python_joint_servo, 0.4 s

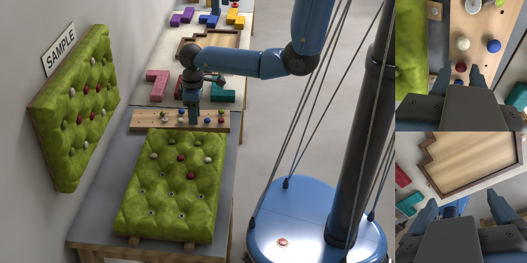R joints 6 14 100 0 -114 -6, 506 -259 219, 0 0 -100, 0 -100 0, 94. L joints 1 -3 90 0 -87 14, 413 220 47, 0 0 -100, 26 -97 0, 36. Torso joints 845. Base. Camera -65 1231 886, 33 -71 -63, -92 -40 -3
right.servo_j([0.101, 0.243, 1.750, 0.000, -1.993, -0.101])
right.gripper.move(0.094)
left.servo_j([0.014, -0.050, 1.566, 0.003, -1.518, 0.250])
left.gripper.move(0.036)
torso.move(0.845)
base.move(0.000, 0.000, 0.000)

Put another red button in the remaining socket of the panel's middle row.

left.servo_j([0.014, -0.047, 1.547, 0.003, -1.502, 0.250])
left.gripper.move(0.000)
